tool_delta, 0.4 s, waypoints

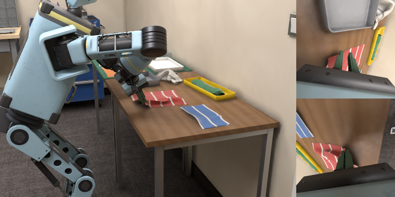R -30 558 1531, 37 88 28, -85 45 -27, 2. L -68 554 1773, 66 74 14, 74 -67 3, 16. Base. Camera 1381, 0 34 94, 100 1 0

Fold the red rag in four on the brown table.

R501525506492500501498 L530501485508498515500 B500500500
